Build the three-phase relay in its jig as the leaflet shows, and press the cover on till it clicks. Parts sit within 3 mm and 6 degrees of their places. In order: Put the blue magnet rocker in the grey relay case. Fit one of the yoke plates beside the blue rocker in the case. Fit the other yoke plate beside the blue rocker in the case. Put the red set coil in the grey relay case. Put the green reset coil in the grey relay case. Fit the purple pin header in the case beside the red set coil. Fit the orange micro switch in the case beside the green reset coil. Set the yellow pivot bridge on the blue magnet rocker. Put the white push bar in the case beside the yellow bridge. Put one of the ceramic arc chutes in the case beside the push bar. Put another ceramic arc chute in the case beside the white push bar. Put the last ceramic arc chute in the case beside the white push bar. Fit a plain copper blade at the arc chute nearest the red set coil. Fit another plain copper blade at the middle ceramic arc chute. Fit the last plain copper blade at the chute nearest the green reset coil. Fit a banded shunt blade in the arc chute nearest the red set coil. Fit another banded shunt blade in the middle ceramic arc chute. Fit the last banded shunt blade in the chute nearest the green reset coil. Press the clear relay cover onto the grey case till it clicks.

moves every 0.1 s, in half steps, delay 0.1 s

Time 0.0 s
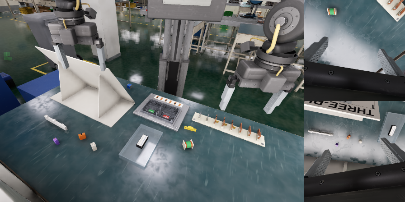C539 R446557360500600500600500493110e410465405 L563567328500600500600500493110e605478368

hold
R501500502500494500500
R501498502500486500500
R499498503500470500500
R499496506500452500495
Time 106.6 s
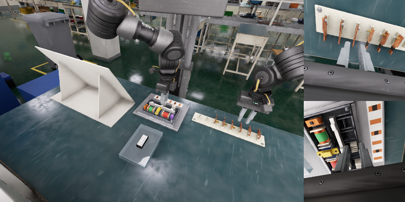C539 R515614395500600500546500589021e463519374 L600615363500600500411500546020e649507353

R423480562500500500504
R408496575e437510512
R405500578
R408500575
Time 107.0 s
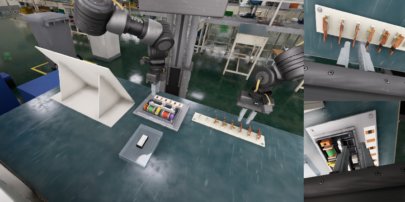C539 R503610405500600500546500589025e454519375 L600615363500600500411500546020e649507353

R408500575501500501503
R408500575
R409500576
R406500577
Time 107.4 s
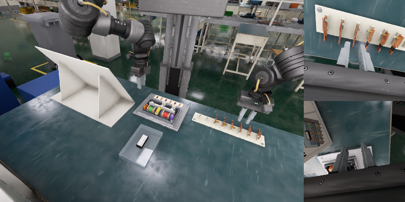C539 R482610422500600500546500589028e436525383 L600615363500600500411500546020e649507353

R408500575500500500504
R406500577
R409502576e339502631
R419502569e330484664
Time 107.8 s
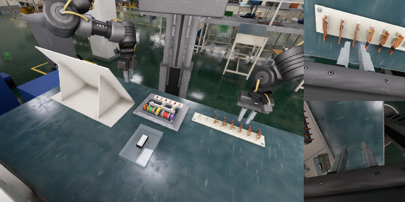C539 R464610437500600500546500589032e410528402 L600615363500600500411500546020e649507353

R430500560
R437500556500500500503
R432500557
R427498557
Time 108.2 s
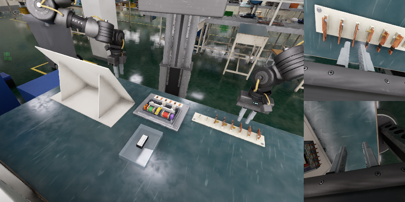C539 R451610448500600501547499588035e388524432 L599615363500600500411500546020e649507353

R421500558
R421506555
R436514542
R463520522497500497503
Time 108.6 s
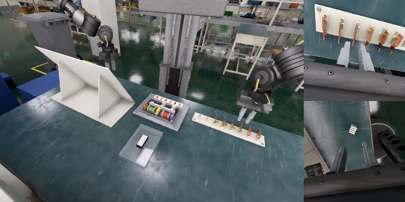C539 R436611461499600501547499588035e377508473 L599615364500600500411500546020e649507353

R485516510499500499500
R496508504
hold
hold
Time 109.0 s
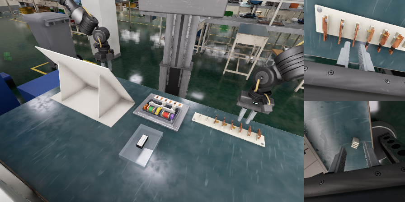C539 R431614464500600500547500588038e377504478 L599615363500600500411500546020e649507353

hold
hold
hold
R500502500500508500500
R501504499500520500500
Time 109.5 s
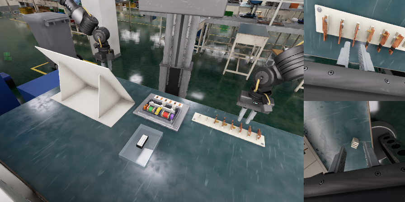C539 R431614464500600500547500588038e377505478 L599615363500600500411500546020e649507353

R503508500500540500500
R504512498500556500500
R503514500500566500500
R503516497500568500500
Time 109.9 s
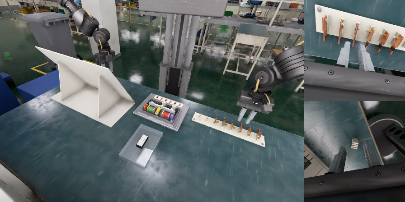C539 R431616464500600500571500571038e377506477 L599615364500600500411500546020e649507353

R504520498500554500500
R504524498500536500500
R501526501500516500500
R500524500500506500462
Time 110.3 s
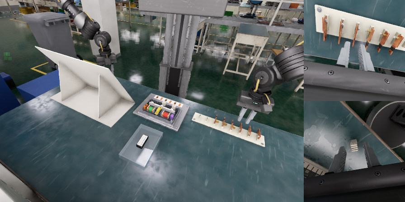C539 R432620464500600500590500543038e379511476 L599615364500600500411500546020e649507353

R500516500
hold
hold
hold
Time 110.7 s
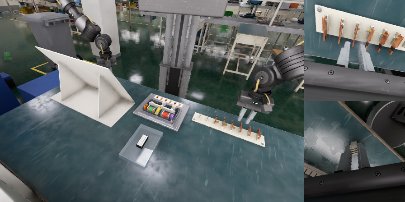C539 R432623464500600500591500542014e379512475 L599615364500600500411500546020e649507353

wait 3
R500488500
R500474500
R500450500500498500500
R503434494500494500500
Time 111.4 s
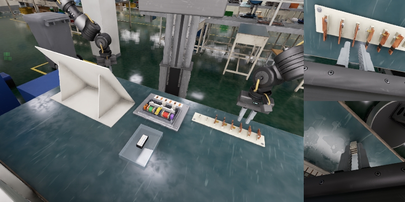C539 R432620464500600500591500542013e379511476 L599615363500600500411500546020e649507353

R512430467500488500500
R523440437500482500500
R530462407500480500500
R532484393500480500500
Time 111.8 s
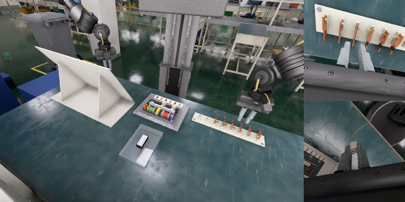C539 R435606456500600500586500551013e377508469 L600615364500600500411500546020e649507353

R537498384501480501500e529562314
R546500387501478501500e549550302
R560500395500478503500e567540300
R573500407501480501500e587522305
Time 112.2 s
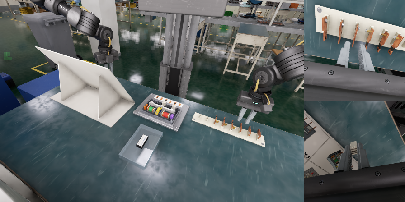C539 R442605437501600500579500561013e381516443 L599615363500600500411500546020e649507353

R588500418501480501500e607508304
R595500428501480501500e622498321
R604500436500480500500e636490340
R607500444500482500500e640486365
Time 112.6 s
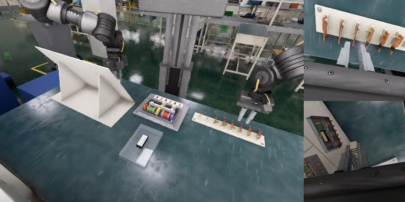C539 R458605420500600500570500571013e401519405 L599615364500600500411500546020e649507353

R610500453500482500500e641492394
R610498458500484500500e633496419
R613500461499484499500e636484428
R612502460499484499500e628480442
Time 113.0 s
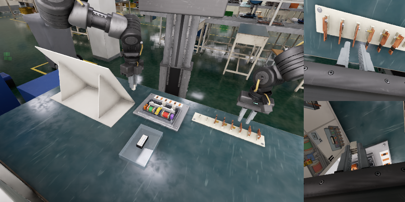C539 R480606409500600500561500579013e429517383 L600615363500600500411500546020e649507353

R605508461500482500500
R592516466500482500500
R562522478500486500500
R532524489499490499500
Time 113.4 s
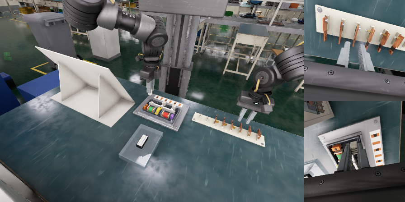C539 R503608401499600500550500587013e454516374 L600615363500600500411500546020e649507353

R510516495500494497500
R501508499
hold
hold
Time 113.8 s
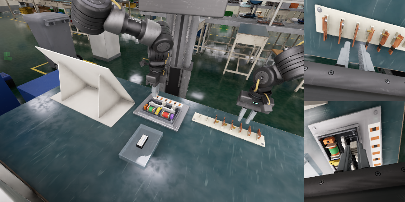C539 R505611400501600500547500588013e454518375 L599615363500600500411500546020e649507353

hold
R500510500
R499520501
R499528501
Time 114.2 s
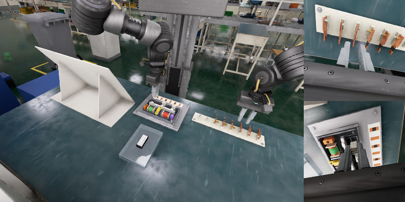C539 R505612400500600500547500588013e454520376 L600615363500600500411500546020e649507353

R499528501
R500524500
R501518501
R500510500499500501500
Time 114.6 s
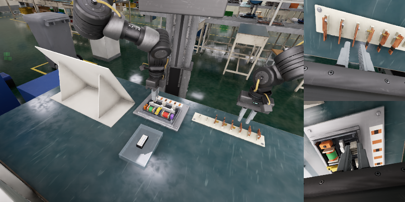C539 R505617400500600500547500588013e454523377 L600615363500600500411500546020e649507353

hold
R500500500
hold
hold
R500506500
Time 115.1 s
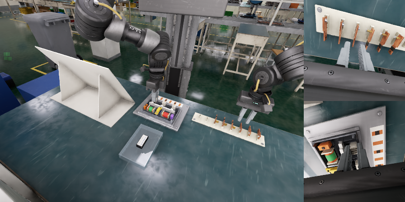C539 R505618400500600500547500588013e454523378 L600615363500600500411500546020e649507353

R500510500
R499510501
R499504501500500500510
R500500500500500500508
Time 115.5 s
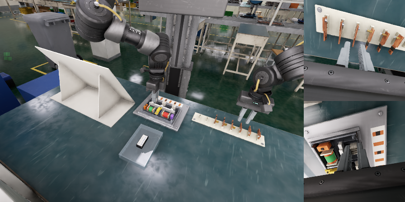C539 R505619400500600500547500588013e454524378 L600615363500600500411500546020e649507353

hold
R500500500
R500498500 L500502500
R499488501 L501508501
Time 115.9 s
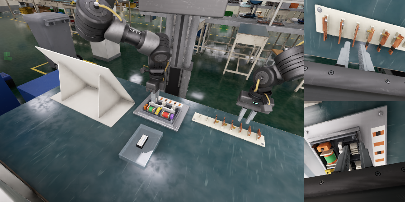C539 R505619400500600500547500588021e454524378 L600615363500600500411500546020e649507353

R500476500500498500500 L503518503
R500462497500484500500e506464481 L503528503
R501456487500468500506 L501534501
R499464455500450500500 L501530501
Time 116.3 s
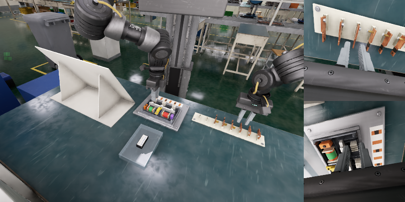C539 R505614400500600499541501591021e455518375 L600619364500600500411500546020e648510354

R493478422500438500510 L500522500500500500480
R488490401500430500500
R484498397500424500504e487450485 L499504499
R482500393500424500500
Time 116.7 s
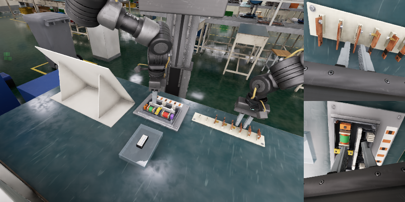C539 R504610385500600500499500600035e452509372 L600623364500600500411500546006e647512354

R480500390500428500504
R477498388500432500500
R472500383500434500504e498480496
R471500385500438500500e508490497
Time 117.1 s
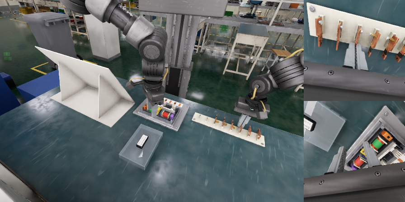C539 R499610363500600500452500588043e452502370 L600623364500600500411500546002e647512354

R472504389500438500503e514502500
R476508403499436499500e520512499
R482516426499438499500e524520501
R489516454497450500500e521516501
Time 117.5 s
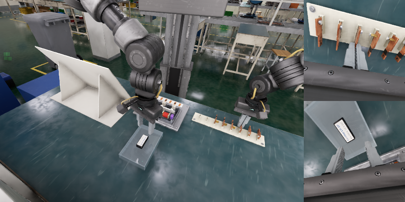C539 R495611344500600501423500564046e455503370 L600623364500600500411500546002e647512354

R495514482499468501500
R500508497499484501500 L499500501
R500504500
hold
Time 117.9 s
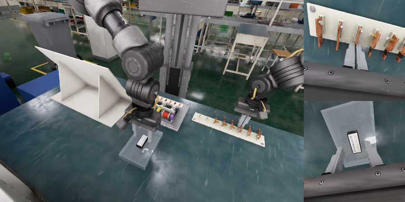C539 R493613338500600500409500542046e458505370 L600623364500600500411500546002e647512354

hold
L500490500
L500476500
L500456500
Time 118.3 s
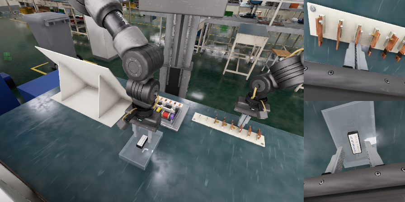C539 R493614337500600500409500542046e458505370 L600621364500600500411500546002e648511354

L494442503
L472438512e485472478
L444442522e452484458
L418462532e413508443
